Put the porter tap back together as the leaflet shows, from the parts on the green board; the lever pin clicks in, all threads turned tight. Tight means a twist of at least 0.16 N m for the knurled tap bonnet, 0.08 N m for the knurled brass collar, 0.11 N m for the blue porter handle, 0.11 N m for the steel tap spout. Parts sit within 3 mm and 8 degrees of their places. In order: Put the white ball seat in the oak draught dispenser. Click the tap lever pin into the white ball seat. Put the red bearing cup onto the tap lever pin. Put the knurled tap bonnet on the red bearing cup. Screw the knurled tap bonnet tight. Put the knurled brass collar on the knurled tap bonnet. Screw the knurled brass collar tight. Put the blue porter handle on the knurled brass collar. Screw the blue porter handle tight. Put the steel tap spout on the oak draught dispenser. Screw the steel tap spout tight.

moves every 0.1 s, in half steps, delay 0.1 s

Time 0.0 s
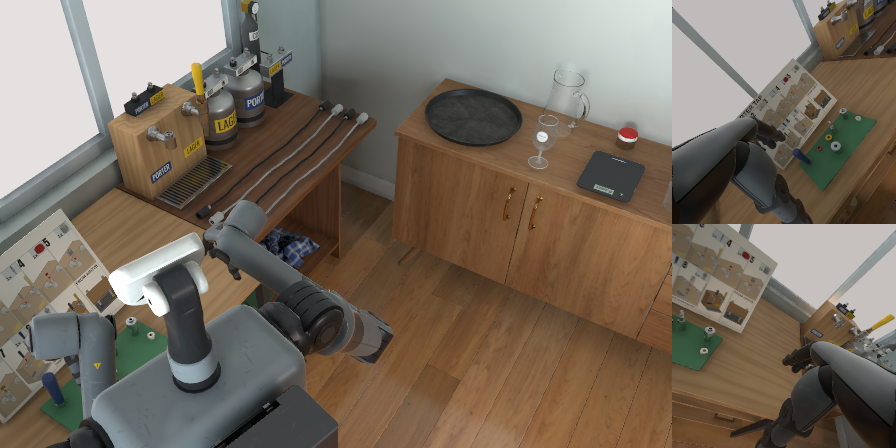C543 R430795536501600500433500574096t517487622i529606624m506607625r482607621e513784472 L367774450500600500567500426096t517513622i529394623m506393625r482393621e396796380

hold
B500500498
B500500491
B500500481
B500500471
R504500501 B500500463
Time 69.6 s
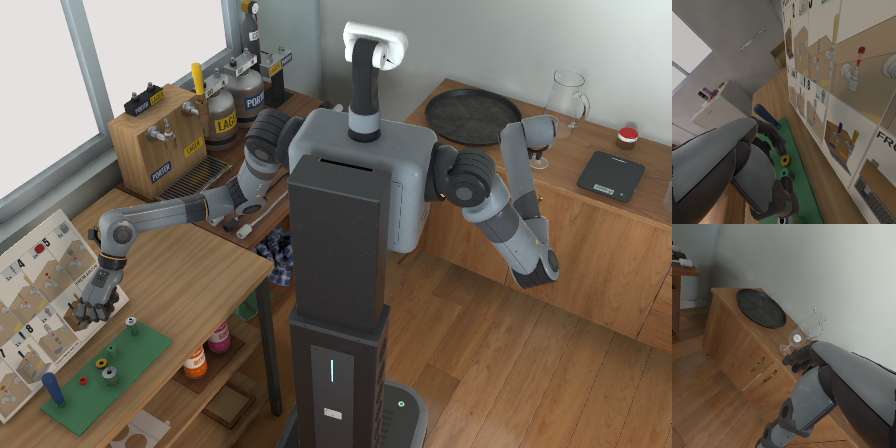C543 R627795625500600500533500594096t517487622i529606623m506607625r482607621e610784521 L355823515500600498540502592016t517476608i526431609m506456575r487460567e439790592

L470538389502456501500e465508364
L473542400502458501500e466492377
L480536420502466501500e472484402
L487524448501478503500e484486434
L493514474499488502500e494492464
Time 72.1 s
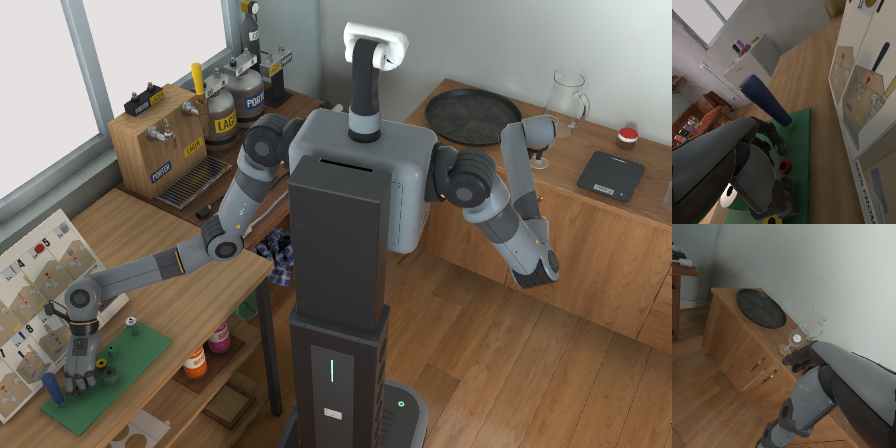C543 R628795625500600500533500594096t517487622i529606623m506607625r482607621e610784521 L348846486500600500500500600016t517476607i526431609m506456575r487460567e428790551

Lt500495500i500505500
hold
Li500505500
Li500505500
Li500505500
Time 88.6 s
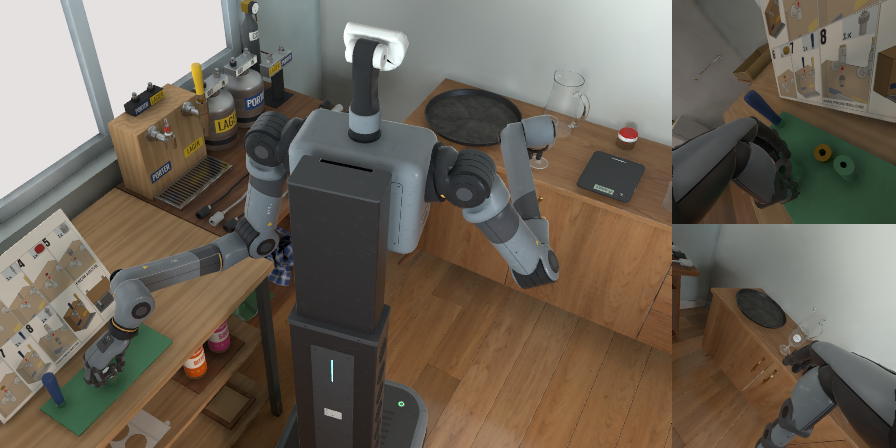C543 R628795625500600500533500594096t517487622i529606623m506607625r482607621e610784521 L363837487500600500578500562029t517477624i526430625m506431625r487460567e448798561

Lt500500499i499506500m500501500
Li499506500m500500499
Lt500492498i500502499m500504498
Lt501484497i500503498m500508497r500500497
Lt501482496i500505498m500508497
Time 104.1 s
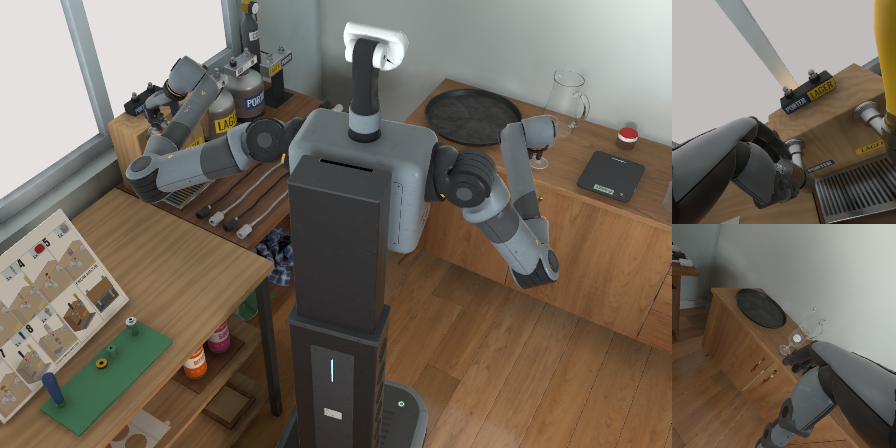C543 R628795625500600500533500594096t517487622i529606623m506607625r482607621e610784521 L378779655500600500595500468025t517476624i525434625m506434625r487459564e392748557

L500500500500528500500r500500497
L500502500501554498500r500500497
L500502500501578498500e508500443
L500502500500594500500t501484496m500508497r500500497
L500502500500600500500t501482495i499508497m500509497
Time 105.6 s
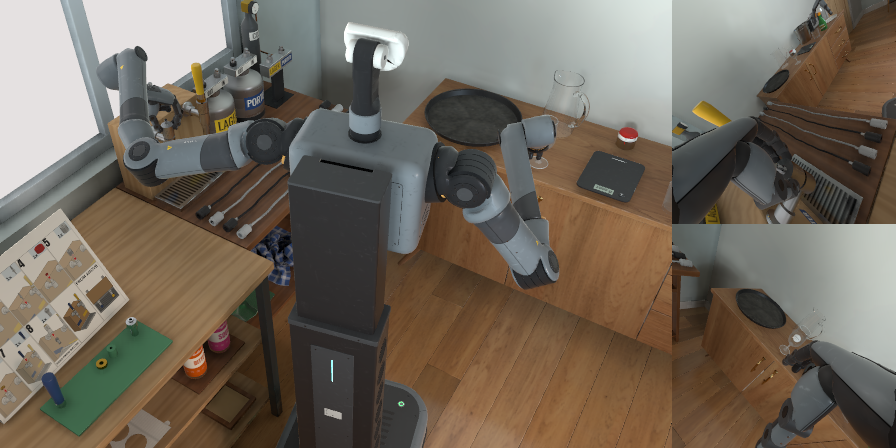C543 R628795624500600500533500594096t517487622i529606623m506607625r482607621e610784521 L378779654499600501409500458024t518476624i525435624m506435625r486457557e390742565

L499502504498568499500e504464570
L499500504498540499500
hold
hold
hold
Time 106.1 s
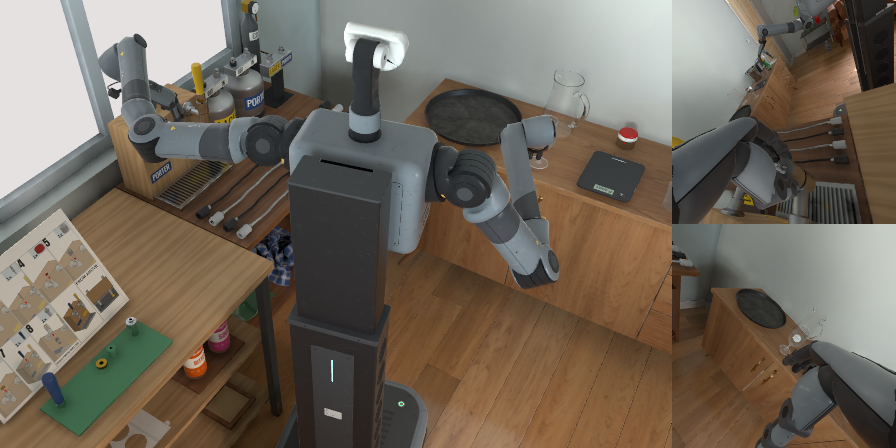C543 R628795624500600500533500594096t517487622i529606623m506607625r482607621e610784521 L378779654500600500400500498024t518475623i525435624m506435625r486457557e391736579

Lt499490498i500505499m500505498e499484497
Lt501500500i500501500m500501500
Lt500501500i500499500m500499500e499484504
L499502504500496500500t500501500i500498500m500498500
L499502502500472500500t499501500i500498500m500497500e493496472
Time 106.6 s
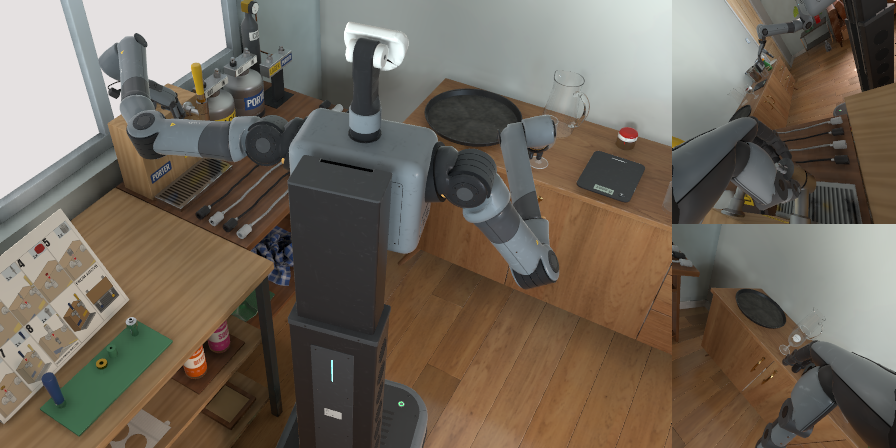C543 R628795625500600500533500594096t517487622i529606623m506607625r482607621e610784521 L378779655500600500400500498028t519478624i525433625m506434625r486457557e391733579

L500500500497444501500t499502500i500498500m500497500
L501500498497422501500t499505500i501495500m500493500r500502504
L501498496500408500500r500503506e498534406
R500500500 L500498496502400501500t499502500r500502507
L498498499502398501500t500499500r500501505e510528410
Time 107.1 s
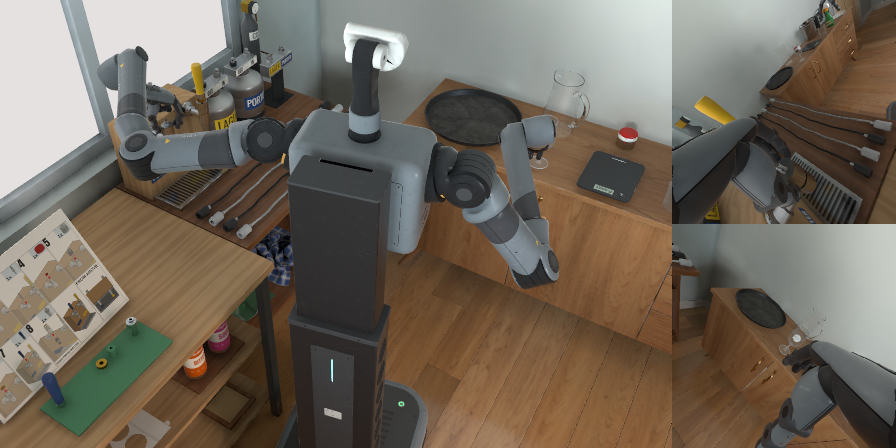C543 R628795625501600500533500594096t517487622i529606623m506607625r482607621e610784521 L378779655500600499422499437039t517482624i526427625m506426625r487459561e389737564

R500500500 L501500503500400500500t500498500i500499500r500500504e517540423
L503500503502400501500e523554442
L503500503502398501500e522548457
L501500503502398501500
L502502501500400500500
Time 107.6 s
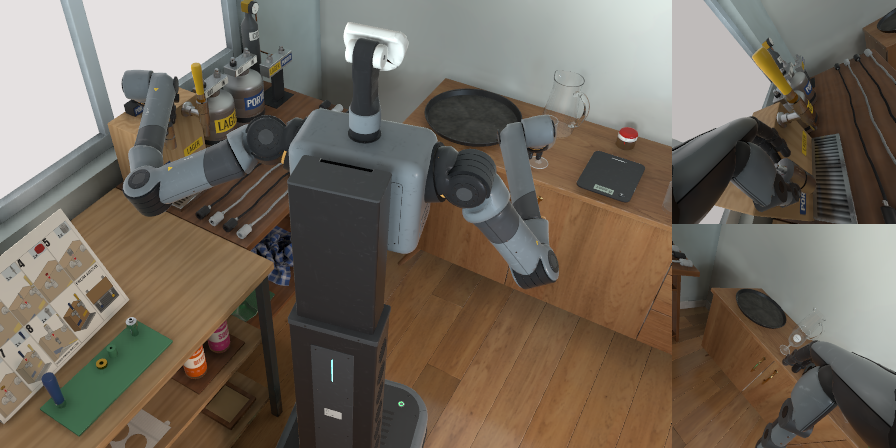C543 R627795625500600500533500594096t517487622i529606623m506607625r482607621e610784521 L378779655500600500507500400038t517481624i526426625m506426625r487460566e393747545

L502502501500400500500
L499502502499398502500
L499502502499400502500
L499500502499414502500e491498560
L499500502499432502500e488482555
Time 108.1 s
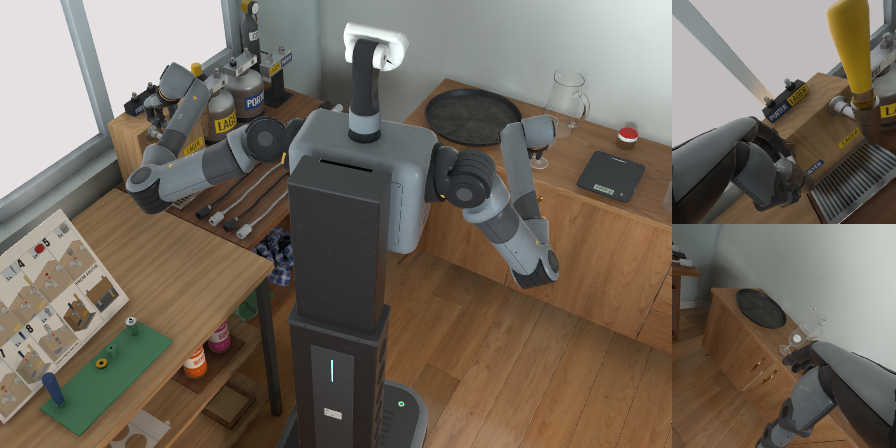C543 R627795625501600500533500594096t517487622i529606623m506607625r482607621e610784521 L378779655501600501584499446038t517481624i526426625m506426625r487460566e393750550

L500500500499460502500
hold
R501500498 L499498497497498501500
hold
hold
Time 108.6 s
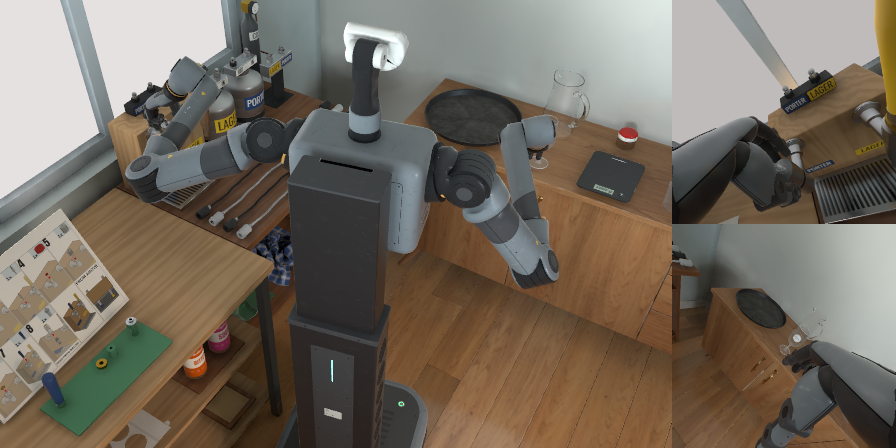C543 R627795625501600500533500594096t517487622i529606623m506607625r482607621e610784521 L378779655500600500595500468038t517481624i526426625m506426625r487460566e392748557

Lt500497500i500503500m500504500
Lt500494500i500505500m500506500
L500500500i499505500m500506500
Lt500495500i499505500m500506500
Lt500501500i499505500m500506500
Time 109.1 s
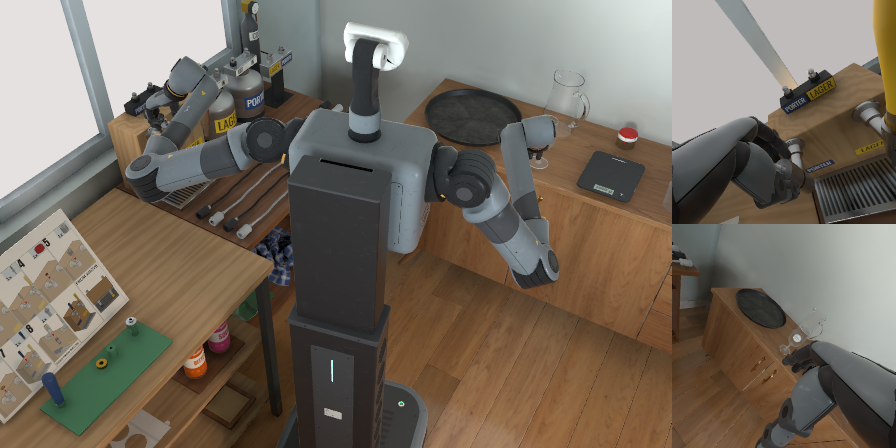C543 R628795625500600500533500594096t517487622i529606623m506607625r482607621e610784521 L378779655500600500595500468029t517477624i526431625m506432625r487460566e392748557

Li499506500m500501500
Lt500497499i500501500m500502499
Lt500488498i500503499m500505498r500500499
Lt501482496i500505498m500508497r500500497
Li500506498
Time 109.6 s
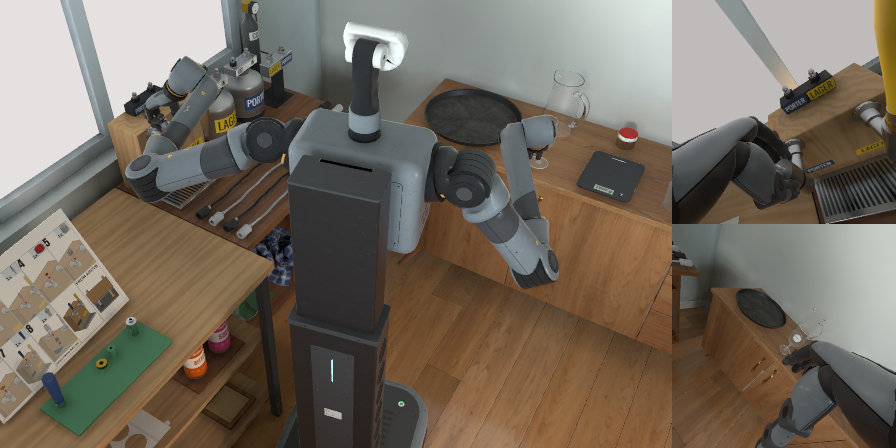C543 R628795625500600500533500594096t517487622i529606623m506607625r482607621e610784521 L378779655500600500595500468026t517476624i525434625m506434625r487460566e392748557

L500500500500504500500i499507498m500509497r500500497
L500500500500528500500r500500497
L500502500501554498500
L500502500501578498500r500500497e508498443
L500502500500594500500t501482495
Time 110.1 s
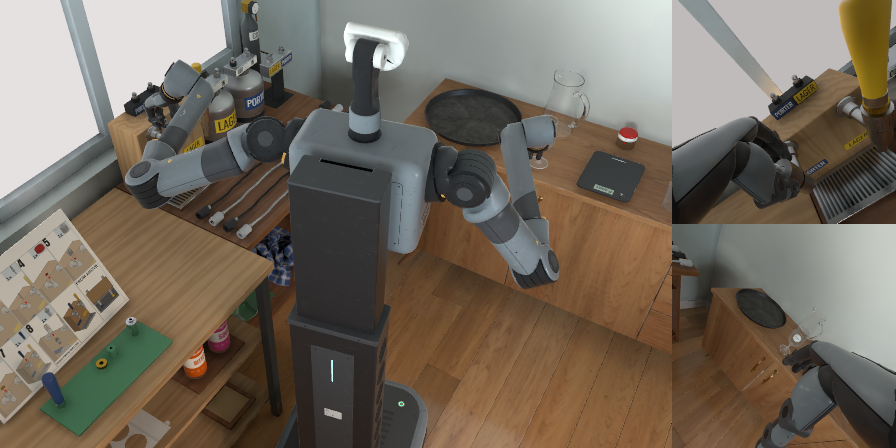C543 R628795625500600500533500594096t517487622i529606623m506607625r482607621e610784521 L378779655500600500582499442024t517475624i525435624m506434625r487460561e392748553

L498504499500600500500t501480495i499507498m500510496r500499497
L498504499501600498500t501479494i499508498m500511496
L498504499501600498500r500499498
L497504501501602498500r500499499
L496504500501602498500r500499499
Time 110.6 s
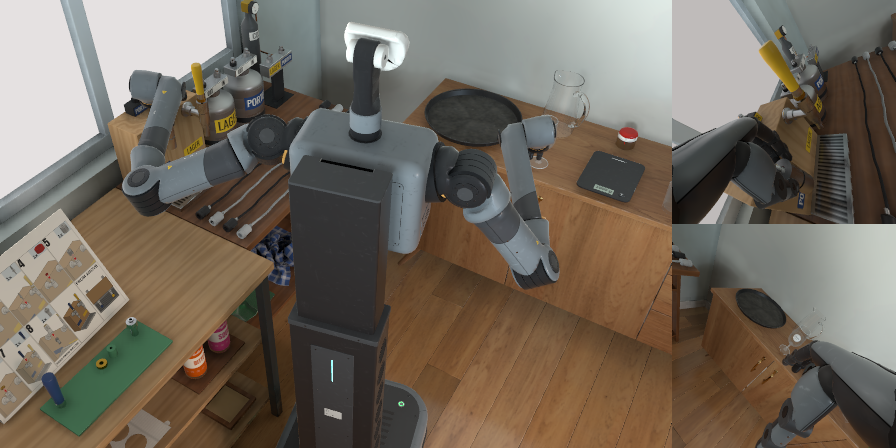C543 R628795624500600500533500594096t517487622i529606623m506607625r482607621e610784521 L379779655500600499501499400024t518475624i525435624m506434625r487458557e393746544

L497504501501600498500
L497504503500600500500
L497504503498602499500
L497504503499602497500
L496504505499600497500
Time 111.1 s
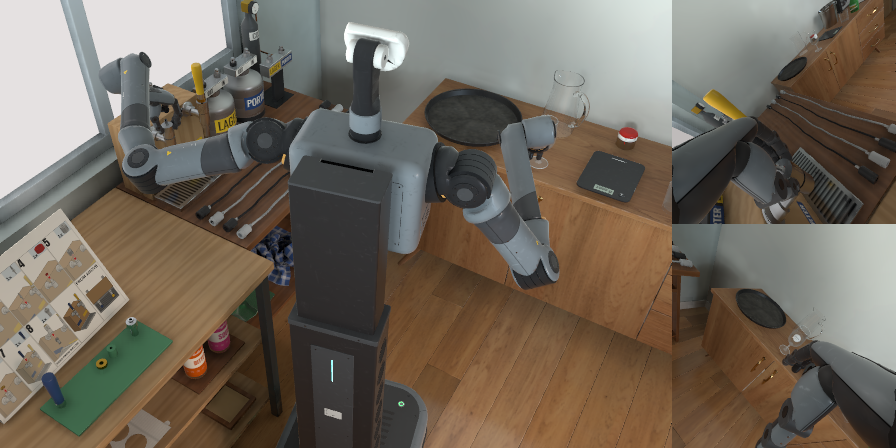C543 R628795624500600500533500594096t517487622i529606623m506607625r482607621e610784521 L379779654500600500419500441024t518475624i525435625m506434625r486458557e390743560

L498502506500586500500
L498502506500568500500e504462565
L498502506498540499500
Lt498479494i499509497
hold
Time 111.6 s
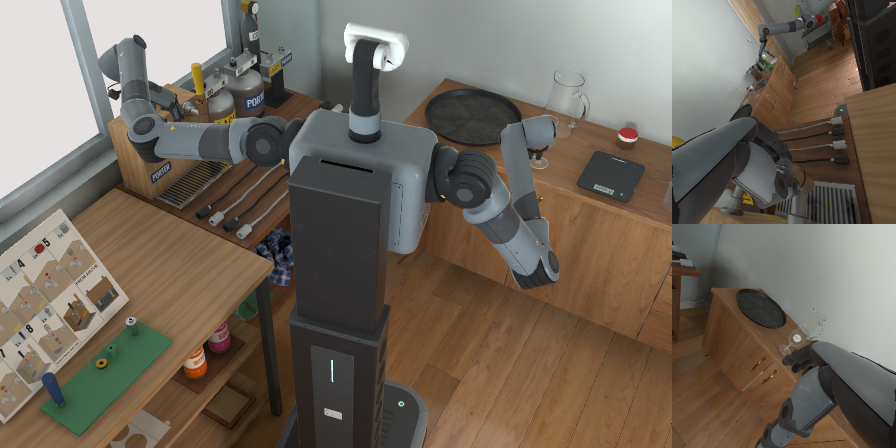C543 R628795624500600500533500594096t517487622i529606623m506607625r482607621e610784521 L378779654501600500400501497024t519475624i525435625m506434625r486458557e391736579

hold
Lt499490498i500505499m500506498
Lt501500500i500500501m500501500
Lt500501500i500499500m500499500
L500502506499496502500t500501500i500499500m500498500
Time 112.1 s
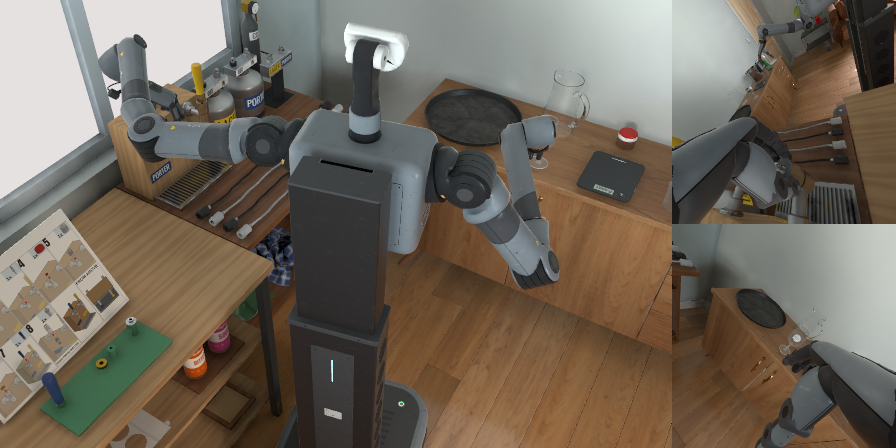C543 R628795624500600500533500594096t517487622i529606623m506607625r482607621e610784521 L378779654500600500400500498027t520477624i525433625m506433625r486458557e391735579

L500502504499472502500t499501500i500498500m500498500
L502500501500446500500t499502500i500498500m500497500
L501500496500422500500t499505499i501493499m500493499r500501504e492518423
L500498496500406500500t498504499i501494499m500494499r500502506
R500500500 L499498497500400500500t498502500i500496500r500502507
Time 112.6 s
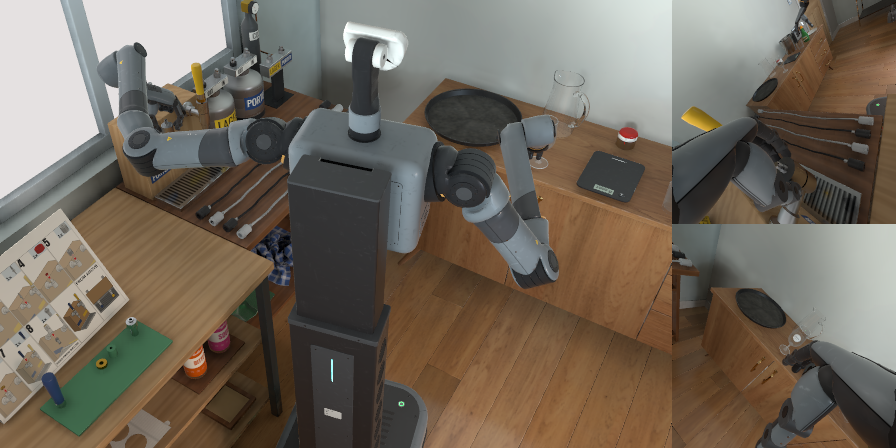C543 R628795625501600500533500594096t517487622i529606623m506607625r482607621e610784521 L378780655499600499412499453037t518481624i526428625m506428625r487458559e390738569

L500498500500398500500t499499500m500499500r500501505
L502500501502400501500t500498500r500500504e514526420
L504500501502400501500t500498500i500501500e521540437
R501500498 L503500503502400501500e521540454
L501500503502400501500
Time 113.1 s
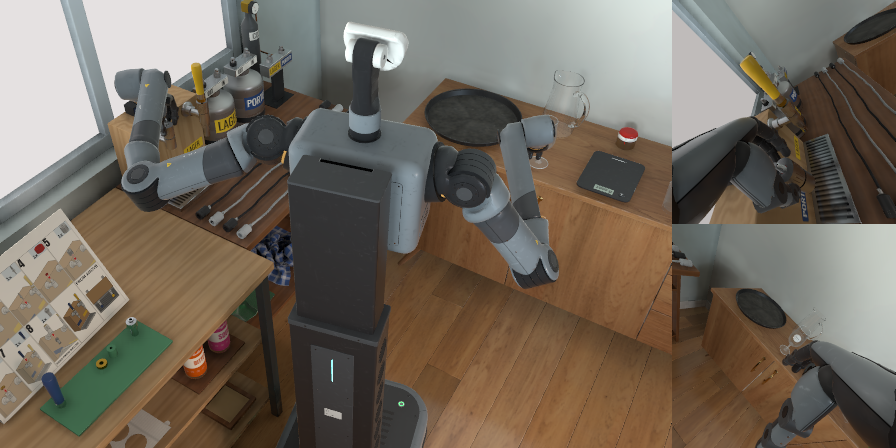C543 R627795625500600500533500594096t517487622i529606623m506607625r482607621e610784521 L378779655500600499487499401039t517481623i526426625m506425624r487460566e393745547

L499500502500398500500
L501500503500398500500
L501500503499400502500
L499500502499402502500
L499500502499412502500
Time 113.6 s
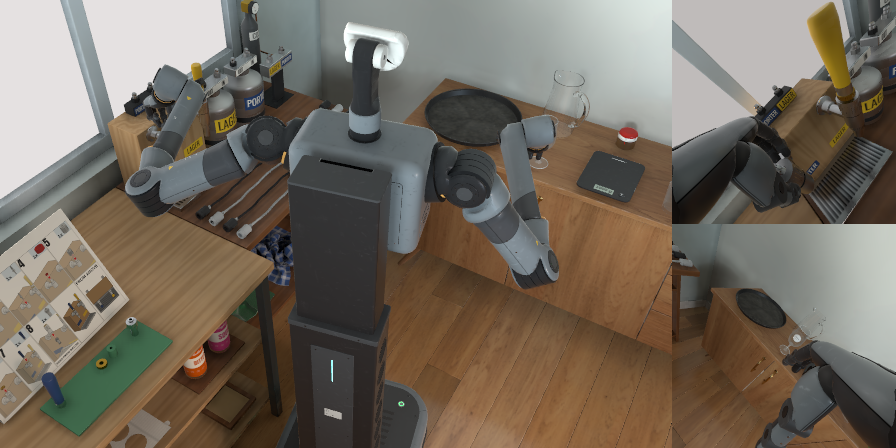C543 R627795625501600500533500594096t517487622i529606623m506607625r482607621e610784521 L378779655501600500573499432038t517481623i526426625m506425624r487460566e394749547

L500500500499430502500e489486553
L500500500499460502500
hold
L499500497
hold
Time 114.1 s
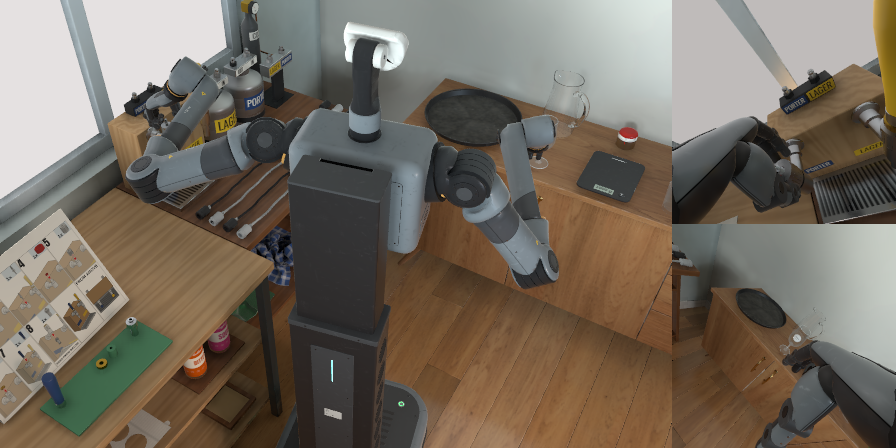C543 R627795625501600500533500594096t517487622i529606623m506607625r482607621e610784521 L378779655500600501595500468038t517481623i526426625m506425624r487460566e392748557

hold
hold
Lt500496500i499505500m500504500
hold
Lt500496500i499505500m500505500
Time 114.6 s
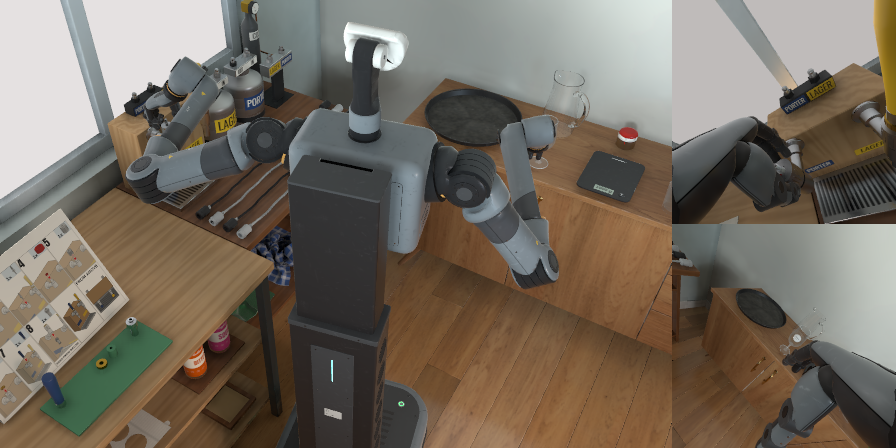C543 R627795625500600500533500594096t517487622i529606623m506607625r482607621e610784521 L378779655500600500595500468034t517479624i526429625m506428624r487460566e392748557

Lt500496500i499506500m500504500
Lt500501500i499506500m500504500
Li499506500m500505500
Lt500496499i500503499m500501500
Lt501487498i500505498m500503499r500500498
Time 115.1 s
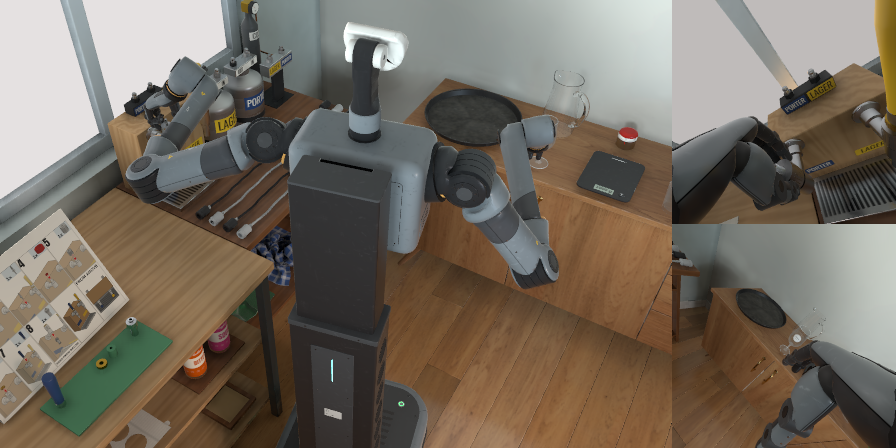C543 R627795625501600500533500594096t517487622i529606623m506607625r482607621e610784521 L378779655500600500595500468028t517478624i525435625m506433625r487460566e392748557

Lt501480495i499508497m500506497r500500497
Lt502479495i499510497m500507497
L500500500500514500500i499511497m500509497r500500497
L500500500500540500500r500500497
L500502500500568500500e506496449
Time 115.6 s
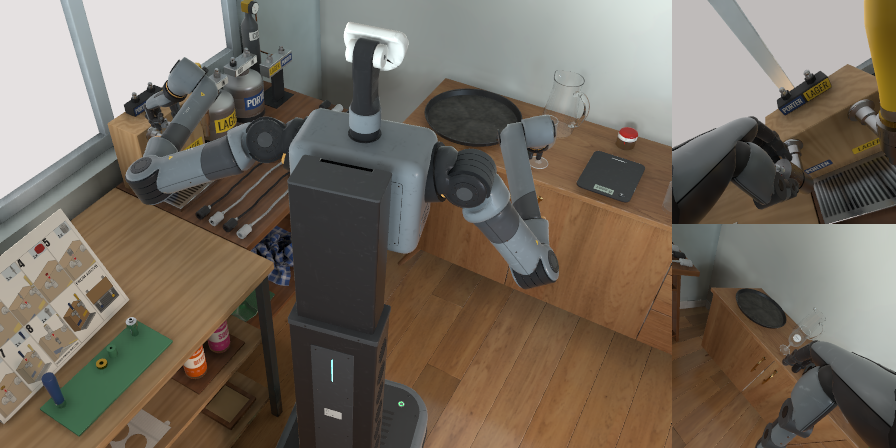C543 R628795625500600500533500594096t517487622i529606623m506607625r482607621e610784521 L378779655500600500592500460024t517475623i525435625m506433624r487460562e392748556

L501502498500588500500t502480495r500500497
L501502498500598500500
L498504499500600500500
L498504499500600500500r500499498
L498504499501600498500
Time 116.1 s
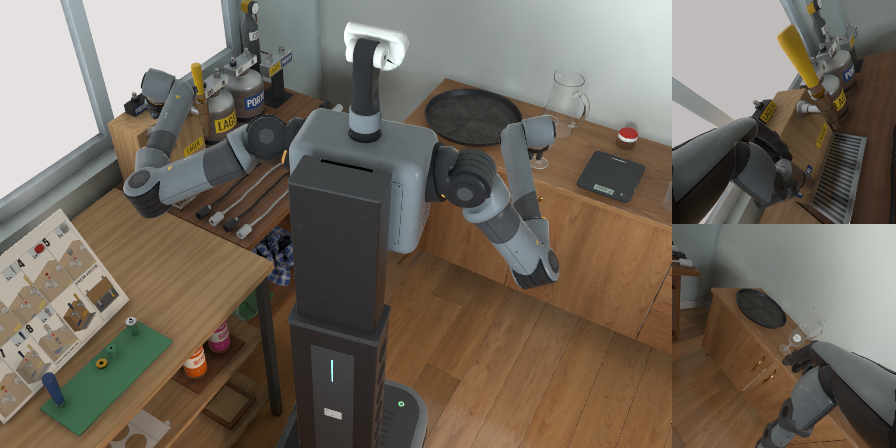C543 R628795624500600500533500594096t517487622i529606623m506607625r482607621e610784521 L379779655499600500520500402024t518475624i525436625m506434624r487459559e394746543

L496504499501602498500
L496504500501602498500t500480494r500499499
L497504501499602497500
L497504503498602499500
L497504503500602500500
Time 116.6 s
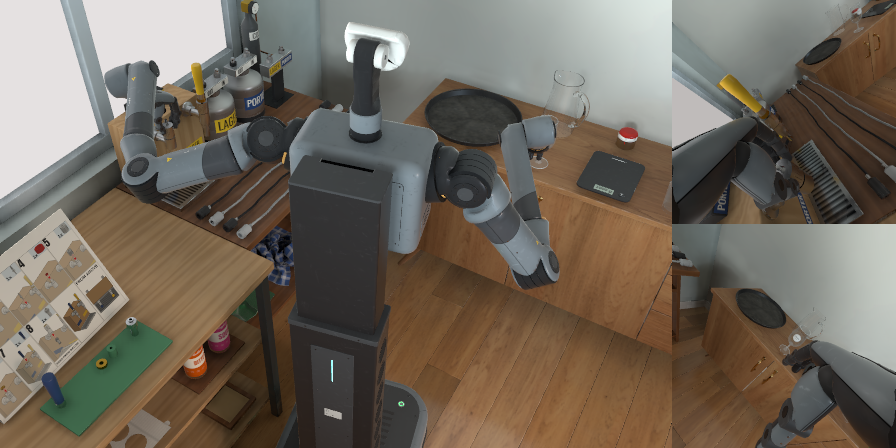C543 R628795624500600500533500594096t517487622i529606623m506607625r482607621e610784521 L379779654500600500439500421024t518475623i525435625m506434624r487458557e391744553

L497504503501602498500
L496504505498594499500
L496502505498578499500e504466582
L498502506498554499500e505464551
L498502506500524500500
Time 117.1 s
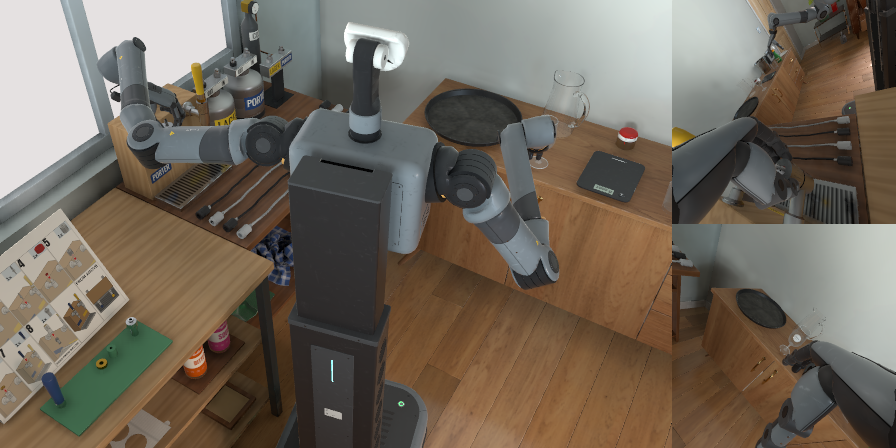C543 R628795624500600500533500594096t517487622i529606623m506607625r482607621e610784521 L378780654500600500400500492024t518475623i525435625m506434624r487458557e391738576

L498502506500506500500
hold
hold
Lt499490498i500506499m500504499
L500500506t499500500i500501500m500501500
